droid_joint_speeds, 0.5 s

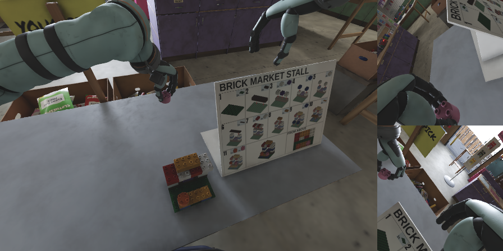R joints 89 68 -27 107 126 -120 73, 520 -198 1122, 0 0 -100, 91 42 0, 52, tips 13 7 104, 18 71 105, 3 71 105. L joints 100 48 -60 101 103 -93 62, 549 29 994, -1 12 -99, -76 64 8, 24, tips 13 -20 104, 17 -57 105, 3 -57 105. Torso joints 163. Base. Camera 201 -7 1271, 64 -6 -77, -7 -100 2

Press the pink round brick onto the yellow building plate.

[0.00, 0.00, 0.00, 0.00, 0.00, 0.00, 0.00, 0.36, 0.000, 0.000, 0.000, 0.000, 0.000, 0.000, 0.000, 0.000, 0.000, 0.14, -0.26, -0.11, 0.52, 0.03, -0.02, 0.21, 0.88, 0.000, 0.000, 0.000, 0.000, 0.000, 0.000, 0.000, 0.000, 0.000, 0.000, 0.000, 0.000, 0.000]
